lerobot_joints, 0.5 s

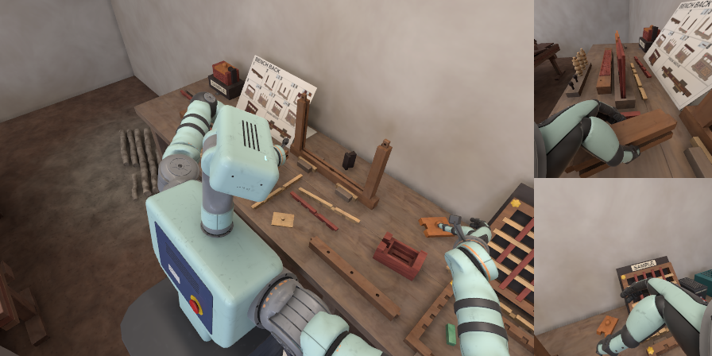R joints 20 98 -2 119 78 -43 117, 537 -329 342, 47 67 -57, 82 -58 0, 70, tips 12 -2 105, 20 81 105, 5 81 105. L joints 91 67 -107 112 79 -97 -129, 528 332 89, 65 -2 -76, 27 -93 26, 28, tips 13 -19 104, 20 -58 105, 6 -60 105. Torso joints 215. Base. Camera -130 -373 1001, 45 52 -72, 75 -66 0
{"right_j1.pos": 19.8, "right_j2.pos": 97.9, "right_j3.pos": -1.5, "right_j4.pos": 119.3, "right_j5.pos": 77.8, "right_j6.pos": -43.5, "right_j7.pos": 117.5, "right_grip.pos": 87, "right_thumb_x.pos": 12.5, "right_thumb_y.pos": -2.1, "right_thumb_z.pos": 104.5, "right_index_x.pos": 19.7, "right_index_y.pos": 80.6, "right_index_z.pos": 105.4, "right_middle_x.pos": 5.4, "right_middle_y.pos": 80.6, "right_middle_z.pos": 105.4, "left_j1.pos": 91.3, "left_j2.pos": 67.4, "left_j3.pos": -107.2, "left_j4.pos": 112.2, "left_j5.pos": 79.0, "left_j6.pos": -96.7, "left_j7.pos": -129.2, "left_grip.pos": 34, "left_thumb_x.pos": 13.1, "left_thumb_y.pos": -18.8, "left_thumb_z.pos": 104.1, "left_index_x.pos": 19.5, "left_index_y.pos": -57.6, "left_index_z.pos": 104.7, "left_middle_x.pos": 5.9, "left_middle_y.pos": -60.3, "left_middle_z.pos": 105.2, "t1.pos": 214.6, "forward.pos": 0.0, "left.pos": 0.0, "turn_left.pos": 0.0}

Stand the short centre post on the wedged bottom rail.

{"right_j1.pos": 19.8, "right_j2.pos": 97.6, "right_j3.pos": -1.8, "right_j4.pos": 119.3, "right_j5.pos": 77.4, "right_j6.pos": -43.5, "right_j7.pos": 117.5, "right_grip.pos": 87, "right_thumb_x.pos": 12.6, "right_thumb_y.pos": -1.5, "right_thumb_z.pos": 104.4, "right_index_x.pos": 19.6, "right_index_y.pos": 80.8, "right_index_z.pos": 105.4, "right_middle_x.pos": 5.4, "right_middle_y.pos": 80.8, "right_middle_z.pos": 105.4, "left_j1.pos": 92.5, "left_j2.pos": 65.2, "left_j3.pos": -98.5, "left_j4.pos": 98.3, "left_j5.pos": 99.3, "left_j6.pos": -83.7, "left_j7.pos": -125.5, "left_grip.pos": 16, "left_thumb_x.pos": 13.8, "left_thumb_y.pos": -36.3, "left_thumb_z.pos": 99.5, "left_index_x.pos": 19.1, "left_index_y.pos": -50.1, "left_index_z.pos": 102.8, "left_middle_x.pos": 5.0, "left_middle_y.pos": -50.1, "left_middle_z.pos": 102.0, "t1.pos": 215.7, "forward.pos": 0.0, "left.pos": -0.2, "turn_left.pos": 0.0}
